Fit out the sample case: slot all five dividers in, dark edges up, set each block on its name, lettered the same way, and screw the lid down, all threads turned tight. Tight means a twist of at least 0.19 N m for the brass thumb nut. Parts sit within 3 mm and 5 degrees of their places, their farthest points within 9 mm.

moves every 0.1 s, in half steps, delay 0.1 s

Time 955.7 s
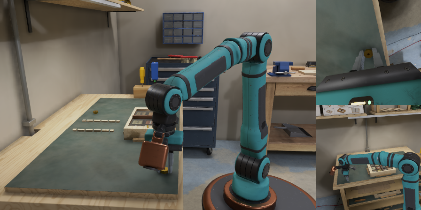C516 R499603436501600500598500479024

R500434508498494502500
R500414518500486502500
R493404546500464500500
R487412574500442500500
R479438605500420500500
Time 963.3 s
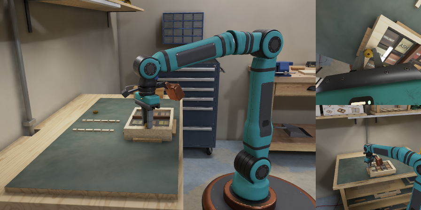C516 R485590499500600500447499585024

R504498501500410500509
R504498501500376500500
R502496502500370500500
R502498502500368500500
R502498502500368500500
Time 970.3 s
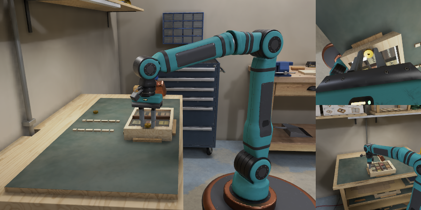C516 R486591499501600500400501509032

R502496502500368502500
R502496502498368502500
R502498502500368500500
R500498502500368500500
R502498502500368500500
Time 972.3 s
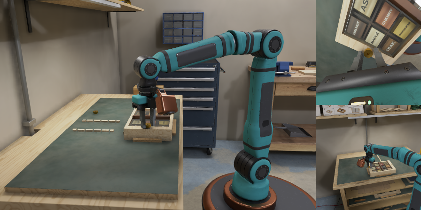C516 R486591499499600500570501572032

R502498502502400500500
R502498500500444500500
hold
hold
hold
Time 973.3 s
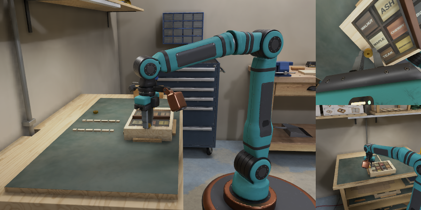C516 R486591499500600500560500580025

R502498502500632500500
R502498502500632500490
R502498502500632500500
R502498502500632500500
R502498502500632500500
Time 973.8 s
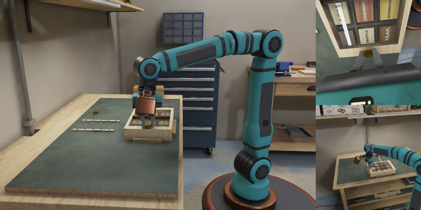C516 R485591499500600500598500482025

R502498502500632500500
R502498502500632500500
R502498502500632500500
R502498502500632500500
R504498501500632500500
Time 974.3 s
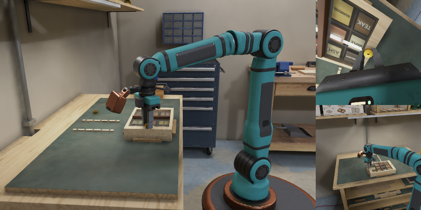C516 R485591499500600500537500407025

R504498501500630500500
R504498501500630500500
R504498501500632500500
R504498501500632500500
R504498501500632500500
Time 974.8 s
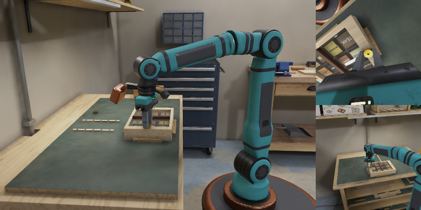C516 R485591499500600500450500413025

R504498501500632500500
R502498500500632500500
R502498500500632500500
R502498500500632500500
R502498500500632500500
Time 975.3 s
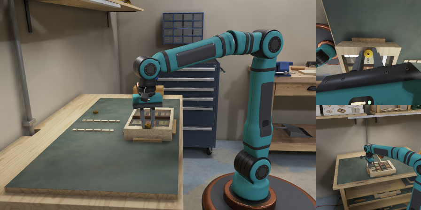C516 R485591499500600500400500496025

R502498500500632500500
R502498500500630500500
R502498500500598500500
R502498500500556500500
hold
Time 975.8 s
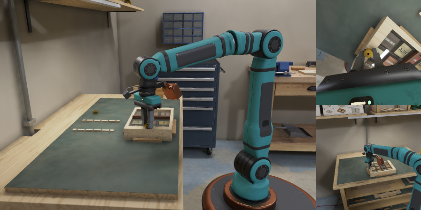C516 R486591499500600500443500582025

hold
hold
R502498500500454500510
R502498500500410500508
R502498500500374500500
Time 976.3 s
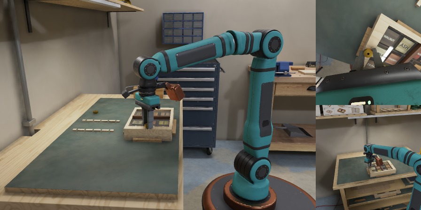C516 R486591499500600500437500578034

R502498502500368500500
R502496502500368500500
R502496502500368500500
R502496502500368502500
R502498502498368502500
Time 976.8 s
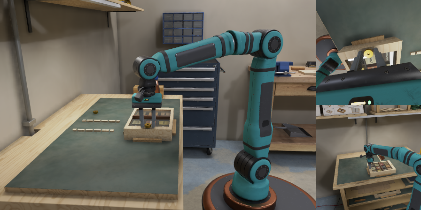C516 R486591499501600500400501499033

R502498502498368502500
R502498502500368500500
R500498502500368500500
R502498502500368500500
R502498502498370500500
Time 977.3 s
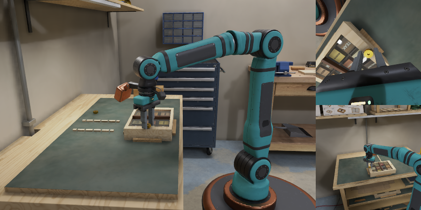C516 R485591499500600500457501410033

R502496502498370500500
R502496502498368500500
R500498502498368500500
R502498502498368500500
R502498502500368500500
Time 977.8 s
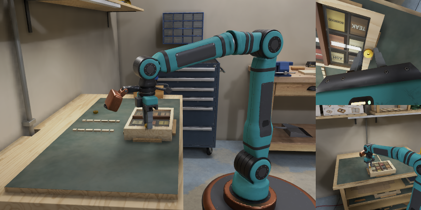C516 R486591499500600500544500410033

R502498502500368500500
R502498500500368500500
R500498502498370500500
R502498502498370500500
R502498502500368500500
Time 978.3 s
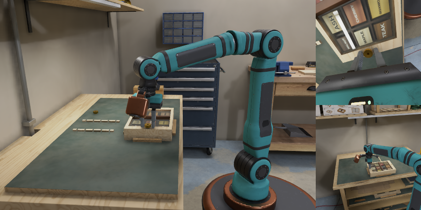C516 R486591499500600500599500489033

R502498500500368500500
R500496500500368500500
R500496502500368498500
R502498502500370498500
R502498502502400500500
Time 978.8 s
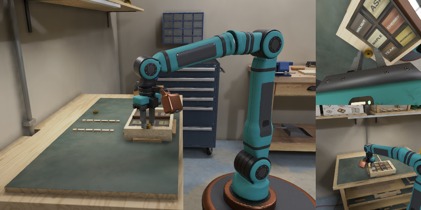C516 R485591499500600500554500584033

R502498502500444500500
hold
R502498502500498500500
hold
R502498500500502500484
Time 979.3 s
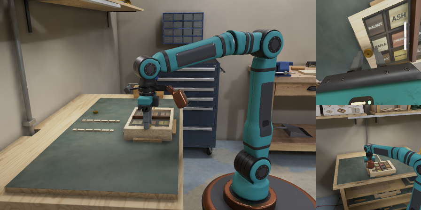C516 R486591499500600500522500598033

R502498500500532500500
R502498502500576500500
R502498502500614500500
R502498502500628500500
R502498502500632500500
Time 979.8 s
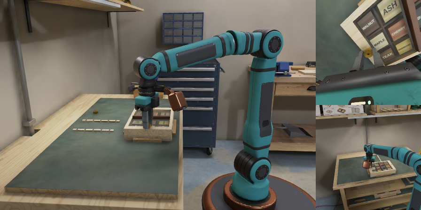C516 R486591499500600500563500577025

R502498502500632500500
R502498502500632500500
R502498502500632500500
R502498502500632500500
R502498502500632500500
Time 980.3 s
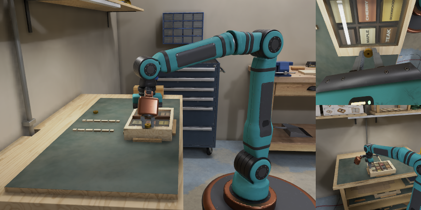C516 R485591499500600500599500488025

R502498502500632500500
R502498502500632500500
R502498502500632500500
R502498502500632500500
R502498502500632500500
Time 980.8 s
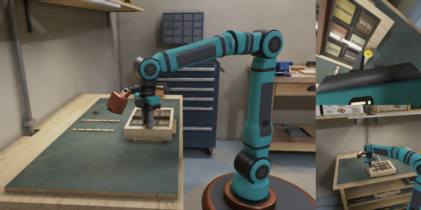C516 R485591499500600500543500410025

R502498502500630500500
R502498502500630500500
R502498502500632500500
R502498502500632500500
R502498502500632500500
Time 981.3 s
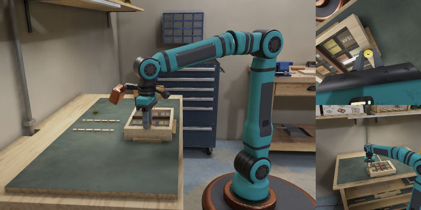C516 R485591499500600500455500410025

R502498502500632500500
R502498500500632500500
R502498500500632500500
R502498500500632500500
R502498500500632500500
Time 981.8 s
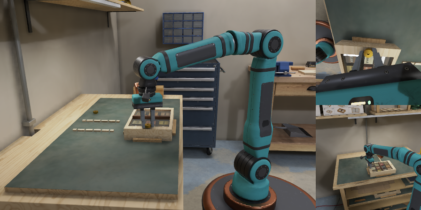C516 R485591499500600500400500500025

R502498500500632500500
R502498500500630500500
R502498500500610500500
R502498500500568500500
R502498500500530500500
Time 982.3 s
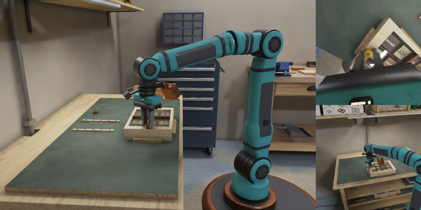C516 R486591499500600500441500581025

hold
hold
hold
R502498500500452500510
R502498500500406500508
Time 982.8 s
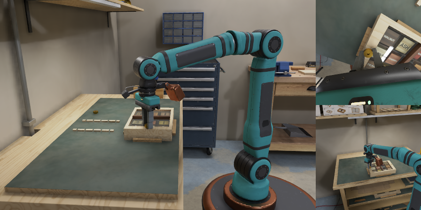C516 R486591499500600500447500585025

R502498502500370500500
R502496502500364500500
R502496502500364500500
R502498502500364502500
R502498502498364502500
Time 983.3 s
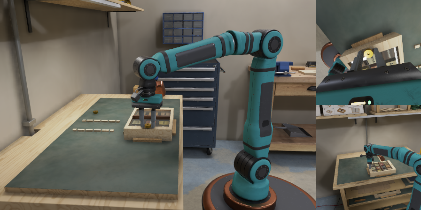C516 R486591499501600500401501516033

R502498502498364500500
R502496502500364500500
R500498502500364500500
R502498502500364502500
R502498502498364500500
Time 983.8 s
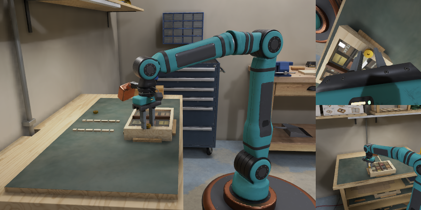C516 R485591499501600500445501417033

R502498502498364500500
R502498502498364500500
R502498502498366500500
R502496500498366500500
R500496500500364500500
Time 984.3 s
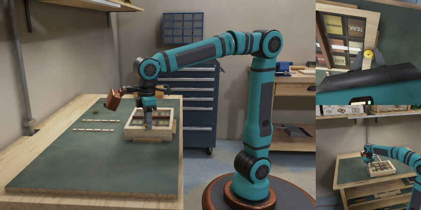C516 R486591499500600500534500406033

R500498502500364500500
R502498502500374500500
R502498502498416500500
R502496502498458500500
hold
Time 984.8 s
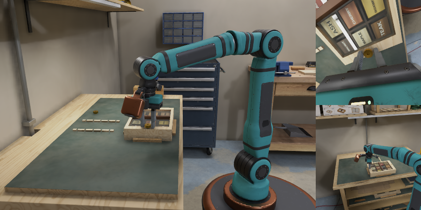C516 R486591499500600500597500476033

R502498502
hold
R502498502500512500484
R502498502500550500500
R502498502500590500500
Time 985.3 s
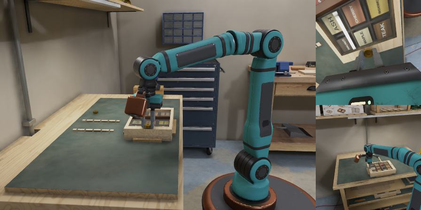C516 R486591499500600500597500475025

R502498502500620500500
R502498502500628500500
R502498502500630500490
R502498502500630500500
R502498502500630500500
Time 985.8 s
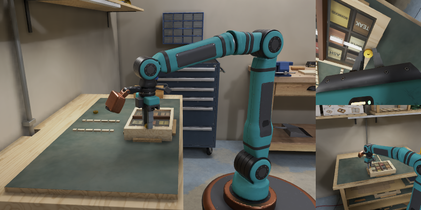C516 R486591499500600500541500409025

R502498502500630500500
R502498502500630500500
R502498502500630500500
R502498502500630500500
R502498502500628500500
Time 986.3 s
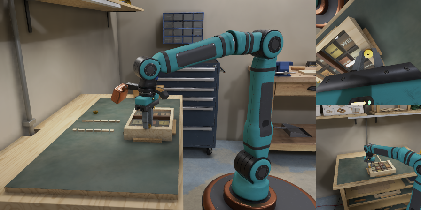C516 R486591499500600500445500416025

R502498502500628500500
R502498502500622500500
R502498502500598500500
R502498502500568500500
R502498502500548500500
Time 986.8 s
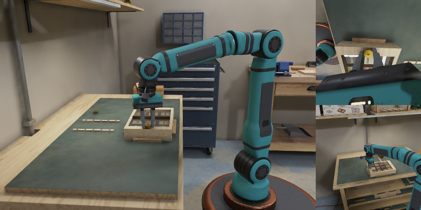C516 R486591499500600500401500489025

R502498502500540500500
R502498502500540500500
R502498502500540500500
R502498502500540500500
R502498502500540500500
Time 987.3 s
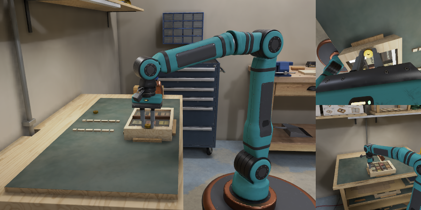C516 R486591499500600500402500521025

R502498502500540500500
R502498502500538500500
R502498502500530500500
R502498502500522500500
R502498500500516500500
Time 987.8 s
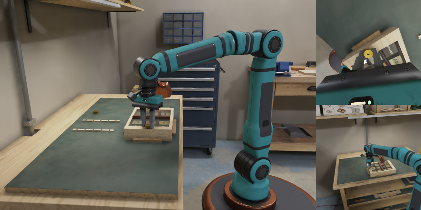C516 R486591499500600500412500547024

R502498500500514500500
R502498500500512500500
R502498502500514500500
R502498502500522500500
R502498502500532500500
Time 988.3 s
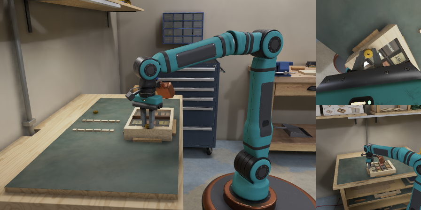C516 R486591499500600500418500558023

R502498502500538500500
R502498502498540500500
R502498502498532500500
R502498502500488500500
hold
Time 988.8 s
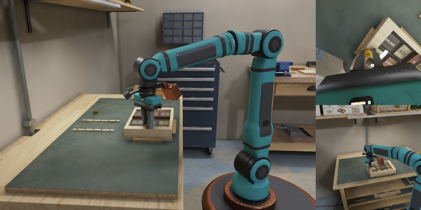C516 R486591499500600500432500573023

hold
R502498500500494500504
hold
R502498500500498500513
hold
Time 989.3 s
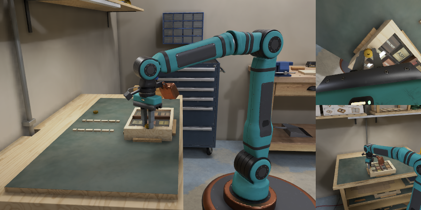C516 R486591499500600500426500567033

R502496502
hold
hold
hold
R500488502
R500472502
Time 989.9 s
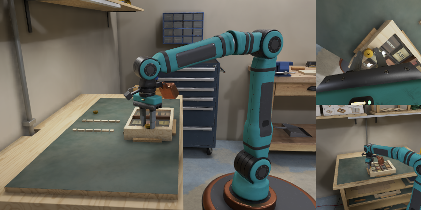C516 R486591499500600500425500566036

R496462509500494500500
R488464519500482500500
R470474541500462500500
R446486566500438500500
R429492590500418500500
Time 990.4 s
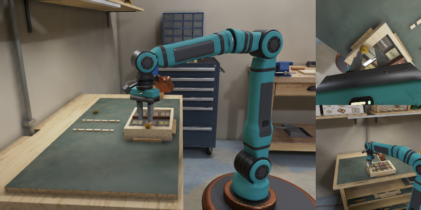C516 R481585505500600500414500550036

R419498603500406502500
R416498607500400502506
R415498610500398502500
R413496610500398502500
R413498610500398502500
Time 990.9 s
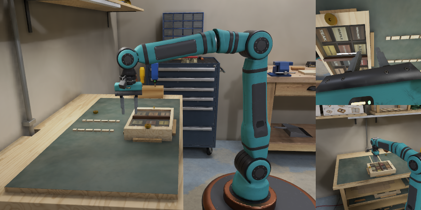C516 R464585525500600500401500486042

R415498610500400502500
R415498610502400502500
R415496610502400502500
R413498610500398502500
R413502610500398502500
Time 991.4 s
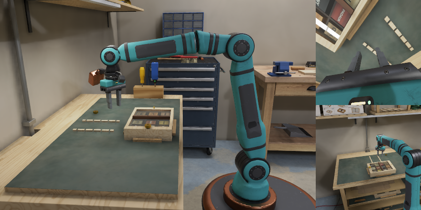C516 R443584552500600500445500416042

R415508610500398502500
R414516608500400502500
R414526608500400502500
R421534600500406500500
R432536586500418500500
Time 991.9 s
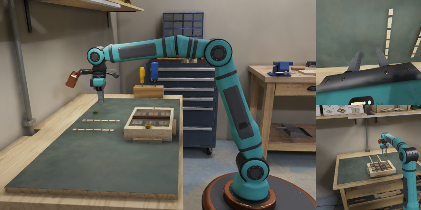C516 R424589575500600500519500402042

R452528563500440500500
R473518536500466502500
R489508517500486502500
hold
hold
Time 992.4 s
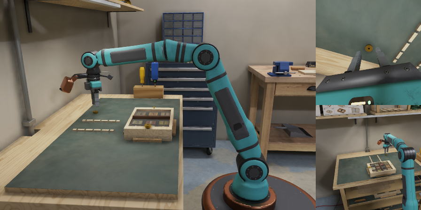C516 R417593584500600500545500411042

R502498498502500500500
hold
R502498498
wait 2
R502514498500504500500
R499530496500508500500
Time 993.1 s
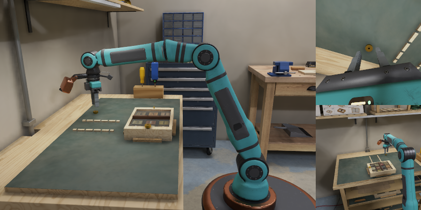C516 R417593584500600500545500411042

R499544494
R499544496
R502536498
R502522500
R502510500
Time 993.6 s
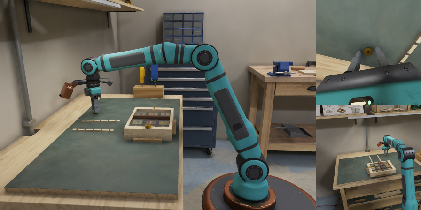C516 R417602583500600500542500409042

R502502500
hold
R502498500498502500472
hold
hold
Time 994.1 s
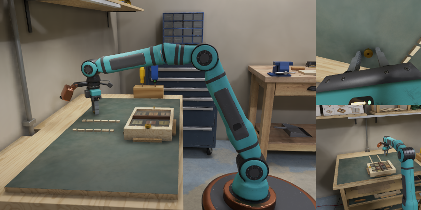C516 R417603583500600500541500409028

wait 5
R502496498
hold
hold
hold
R502482500
R504462497502498500500
R509432496502494502500
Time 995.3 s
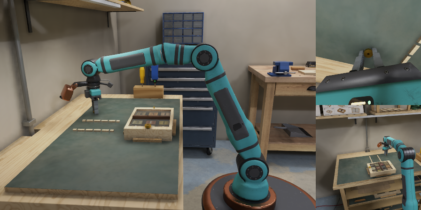C516 R417602583500600500541500409025

R521412494500484502500
R550402485500460500500
R579408477500436500500
R606436470500412500500
R622466466500400500500
